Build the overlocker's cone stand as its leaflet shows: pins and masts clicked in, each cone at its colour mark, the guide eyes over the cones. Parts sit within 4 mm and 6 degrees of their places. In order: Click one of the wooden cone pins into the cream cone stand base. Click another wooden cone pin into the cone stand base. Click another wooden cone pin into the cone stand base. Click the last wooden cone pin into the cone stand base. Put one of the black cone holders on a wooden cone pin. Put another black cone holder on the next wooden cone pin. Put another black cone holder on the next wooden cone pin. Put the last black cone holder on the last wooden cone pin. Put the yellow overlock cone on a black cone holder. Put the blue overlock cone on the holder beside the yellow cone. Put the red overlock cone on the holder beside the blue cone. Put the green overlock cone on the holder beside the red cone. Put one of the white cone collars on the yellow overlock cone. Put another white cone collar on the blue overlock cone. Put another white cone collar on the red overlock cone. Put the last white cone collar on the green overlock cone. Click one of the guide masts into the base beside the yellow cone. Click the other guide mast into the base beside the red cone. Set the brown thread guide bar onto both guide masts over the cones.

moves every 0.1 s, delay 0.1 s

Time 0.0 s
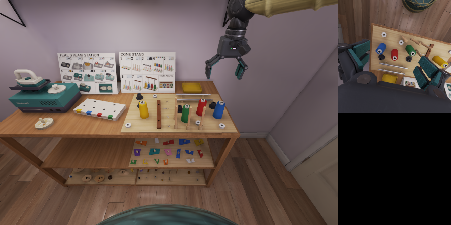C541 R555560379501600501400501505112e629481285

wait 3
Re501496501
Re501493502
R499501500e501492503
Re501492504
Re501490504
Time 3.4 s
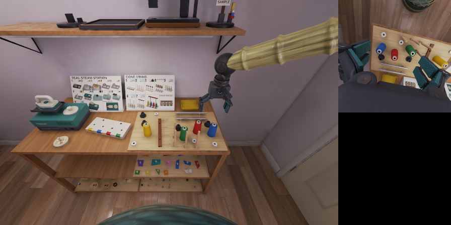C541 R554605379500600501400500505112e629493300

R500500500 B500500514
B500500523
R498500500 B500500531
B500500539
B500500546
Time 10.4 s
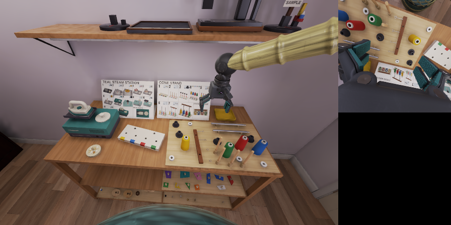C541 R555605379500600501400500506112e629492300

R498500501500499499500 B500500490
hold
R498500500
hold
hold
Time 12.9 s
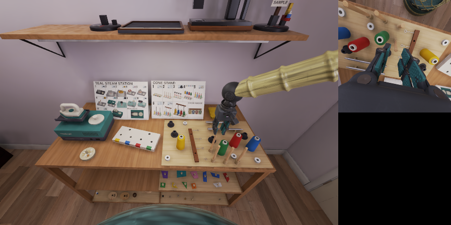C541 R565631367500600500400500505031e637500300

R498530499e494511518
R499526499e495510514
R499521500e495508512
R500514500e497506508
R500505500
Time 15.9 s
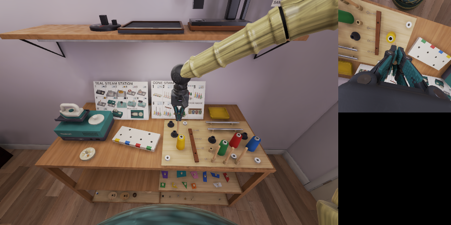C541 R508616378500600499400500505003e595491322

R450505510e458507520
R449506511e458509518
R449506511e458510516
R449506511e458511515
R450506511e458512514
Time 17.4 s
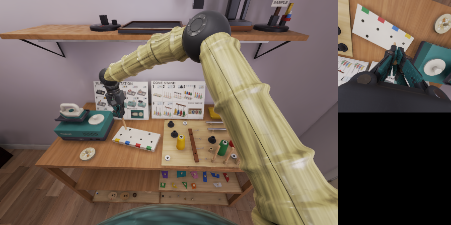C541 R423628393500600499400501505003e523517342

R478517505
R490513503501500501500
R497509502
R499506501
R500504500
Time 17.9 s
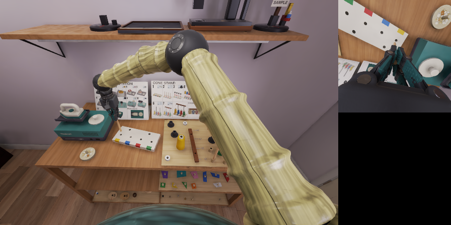C541 R414635395500600500400500505003e512527343

R500502500
hold
hold
R501500500
R500502499
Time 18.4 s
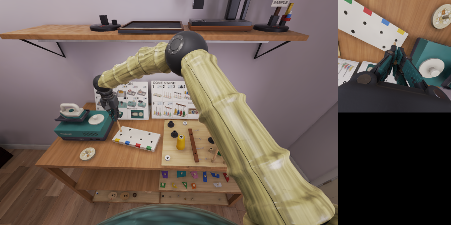C541 R414636395500600500400500505003e512527343

R500504498e502505503
R499505497e503506504
R499505497e502505503
R499505497e502504502
R499505497e502505502
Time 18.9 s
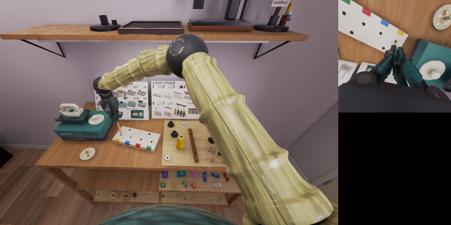C541 R414639394500600500400500505003e512529344

R499504498e502505503
R499505498e502506503
R499505498
R499505498
R499504499500502500500
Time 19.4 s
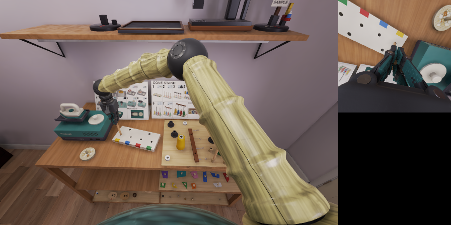C541 R414641392500600500400500505003e513532346

R500505500500507500500
R500505500500512501500
R500506500500513500500e499502500
R500505500500510500500e502506503
R500506499500505500500e503508504
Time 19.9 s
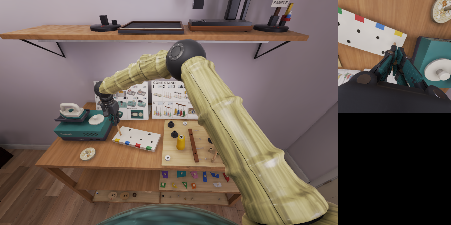C541 R413644393500600500402500522003e512532346

R500508500e502509504
R500508500e501508503
R500507500e501507503
R500508499e501507503
R500510500
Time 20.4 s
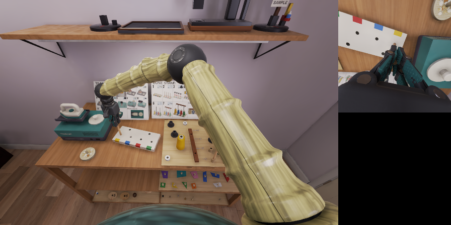C541 R413646393499600500403499524003e513536347

R500512500
R500511500
R501513500
R499501501
R500501501
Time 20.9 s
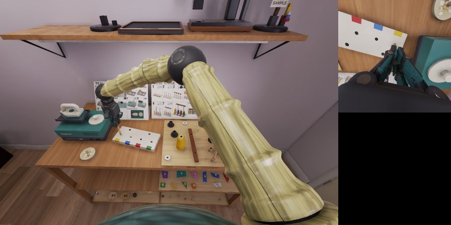C540 R413647393499600500403499524003e513537348

hold
hold
hold
hold
R500499500
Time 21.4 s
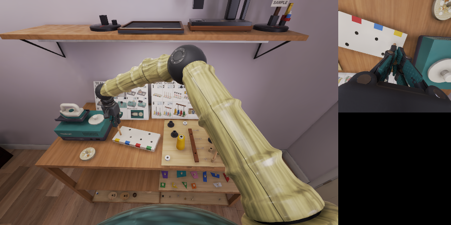C541 R413647393499600500403499524003e513536347

R501498499
R501497499
hold
R500497500
hold
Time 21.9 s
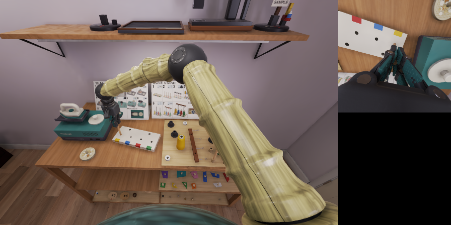C541 R414647392499600500403499524003e514536347

R500499499500500500500
hold
hold
hold
R500500500
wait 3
R500500499500500500520
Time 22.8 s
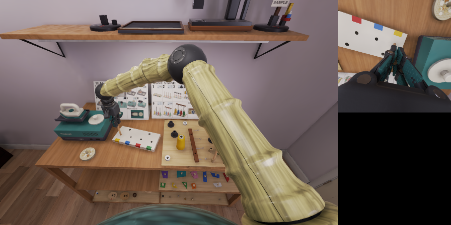C541 R413647393499600500403499524003e513536347

hold
hold
hold
hold
R500492500
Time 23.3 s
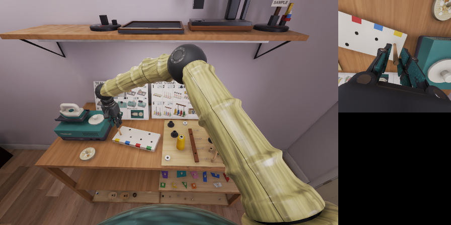C541 R413647392499600500403499524026e513536347

R500481500
R505469499
R511461496e516475496
R524465492e527472497
R538477489e537471498
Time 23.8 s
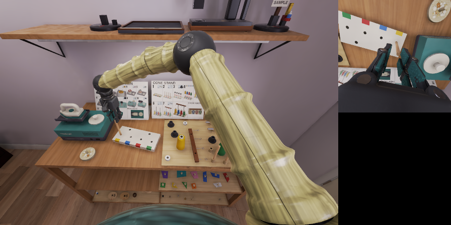C541 R417632391499600501403499524026e518527346

R547488486e542473498
R550495485e543476497
R550498485499501499500e542480497
R550500485499501499503e542482496
R551502484e541483494
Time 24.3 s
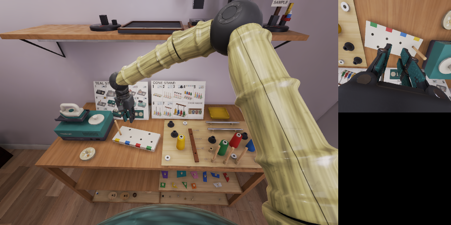C541 R443627384499600501403499525026e540513344

R551502485e541485493
R550502485e541487492
R550502485e540488491
R550502484e540489490
R550502485e540490489
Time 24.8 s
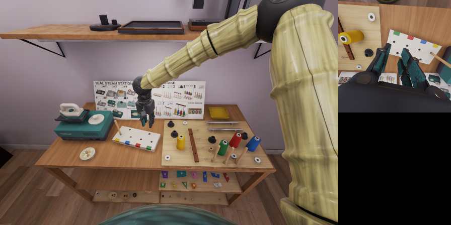C541 R471628376499600501403499525029e563504339

R550503485e539491487
R549502485e539491486
R549502484e540493485
R549502485
R549502485
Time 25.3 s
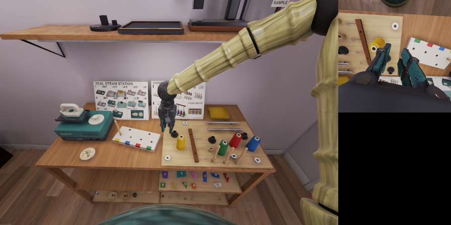C541 R498630369499600501403499525029e586499332

R549502485e541498481
R549502485499500500500e544501480
R549502485e541500478
R548501485e540500475
R548502484499500499500e540502474
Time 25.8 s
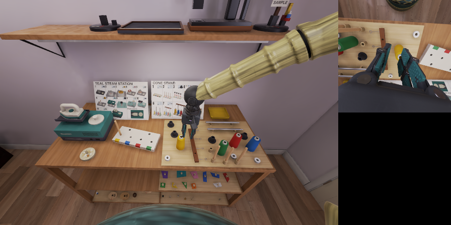C541 R526631361499600501403499525029e609497320

R549502485e540503472
R549502485e540504470
R548502486e539506468
R546502486e537507468
R538501488e530507472
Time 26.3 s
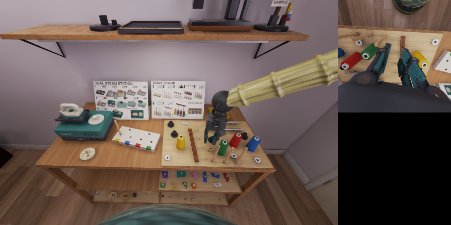C541 R554632353499600500403499524029e632499304

R527501492
R515501496
R505499499
hold
hold
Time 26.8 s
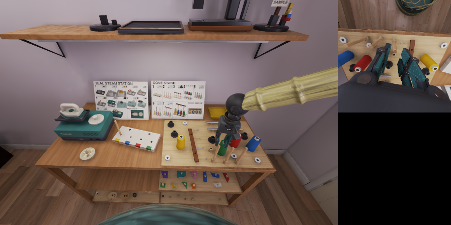C541 R564632350500600500403500525029e643501293

R500502500
R500509500
R500516499
R500522500e498510514
R500525500e498512516
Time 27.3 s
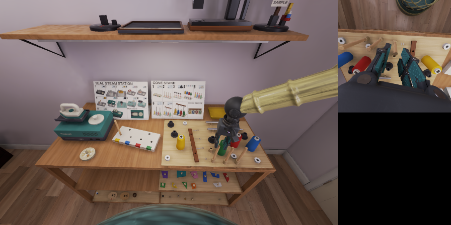C541 R565637350500600500403500525029e642502296

R500522500e496509514
R500517500e496507511
R500509499500500500500
hold
hold
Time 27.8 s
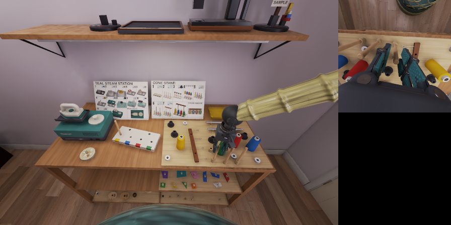C541 R565647350500600499403500525029e640507303

R499499500500500500471
hold
hold
R500500500
hold
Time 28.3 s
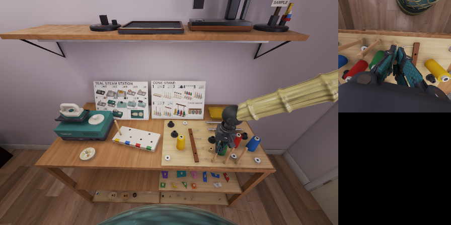C541 R565647350500600500403500525004e640507303

hold
R500489500
R499475500
R498461500e505485478
R495453501e506484475
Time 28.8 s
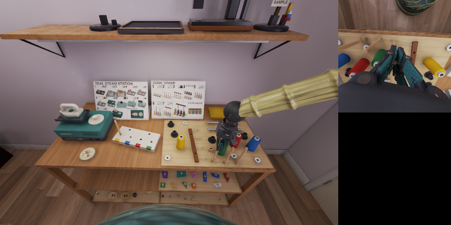C541 R564639350500600500403500525003e641504299

R486451504e498482481
R476455507e487481493
R463466511e476481509
R454477514e467483522
R450489516e461487530
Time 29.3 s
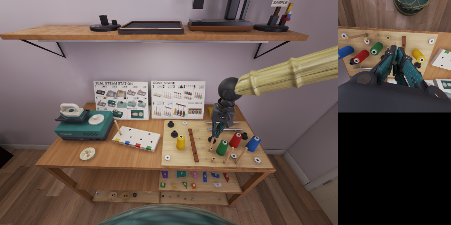C541 R552616354501600500403501525003e637494293

R449498516e458492534
R449505516e456496535
R448508516501500501500e455499535
R448510516e455502534
R448510516e455504532
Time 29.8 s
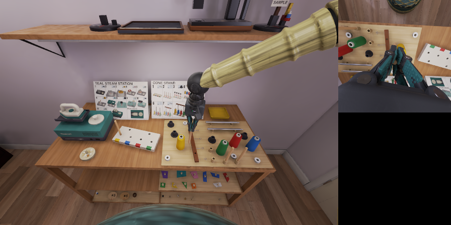C541 R524617361501600499403501524003e612490311

R448510516e455506529
R448510516e454508527
R448510516e455509526
R448510515e455511524
R449511515501500500500e455513522
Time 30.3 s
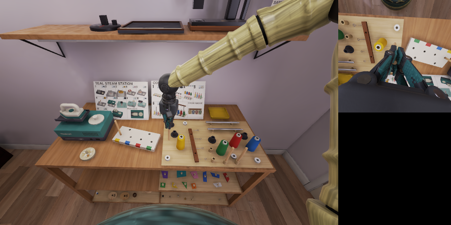C541 R495623370500600499403501524003e587493327

R448511516e455515520
R448510517501500501500e455515518
R448510516e456517517
R448511516e456518515
R448512515e456520514
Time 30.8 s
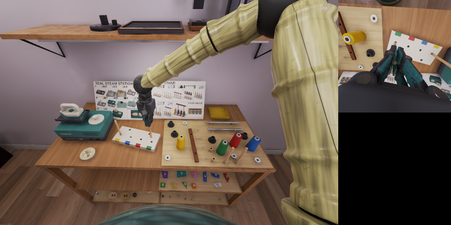C541 R467628378500600499403501524003e561501338

R448512515e457522512
R449512516e457524510
R453514515e460525509
R459514513e464523507
R470513509e474517504
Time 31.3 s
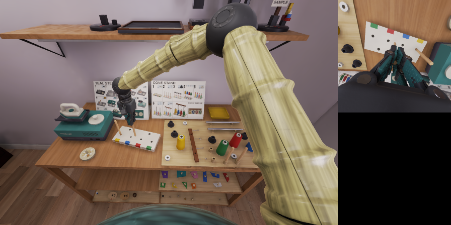C541 R440635385500600499403500524003e538514344

R481511505e483513503
R490507503e491508502
R496506501501500500500e496505501
R498504501
R499502500
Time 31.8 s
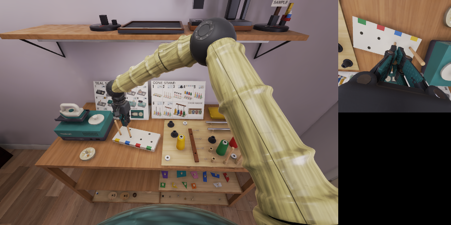C541 R432639387500600500403500525003e528520346

hold
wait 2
R500500500
R500501501
R499503501
R499504500
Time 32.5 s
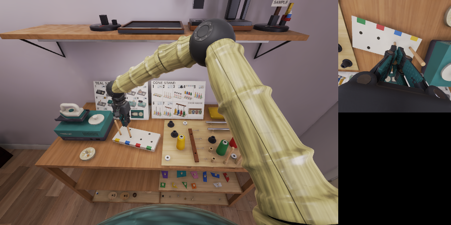C541 R432640388500600500403500525003e528521346

R500505500500497500500
R500505500500491500500
R500505500500488500500
R500506500500487500500
R500506500500490500500
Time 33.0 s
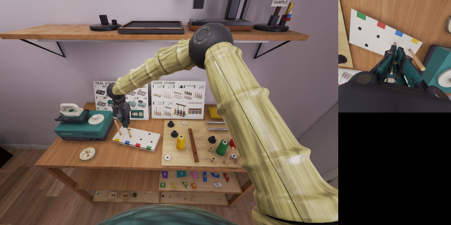C541 R431643388500600500401500511003e528523347

R500505500
R500507500
R500507500
R500507500e501506503
R500508500
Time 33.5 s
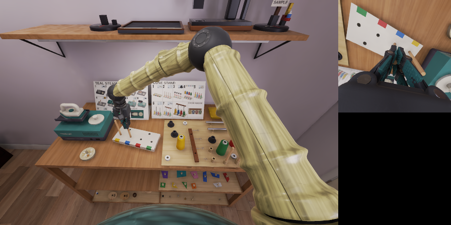C541 R432645388500600500400500505003e528525348

R500509500
R500511500
R500511500
R500512500
R500514500
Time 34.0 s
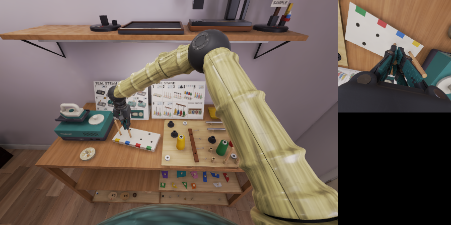C540 R431647389500600500400500505003e528527349

R500501501
hold
hold
R500501499
hold
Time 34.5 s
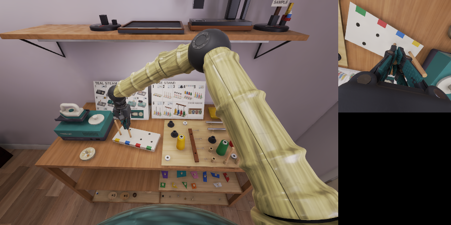C541 R432647388500600500400500505003e528527348

hold
R500499500
R500498499
R500497499
hold
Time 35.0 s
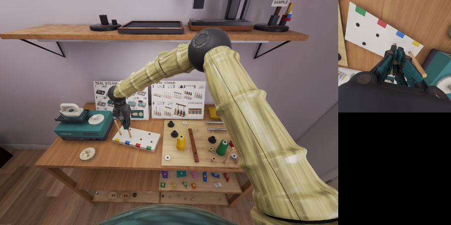C541 R432647388500600500400500505003e528526348

hold
R500500499500500500500
hold
hold
hold
R500500500500500500520
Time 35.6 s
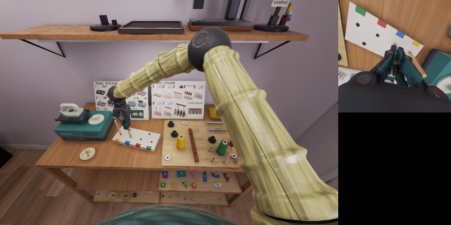C541 R432647388500600501400500505003e528526348

hold
R500500500
hold
hold
R500491500
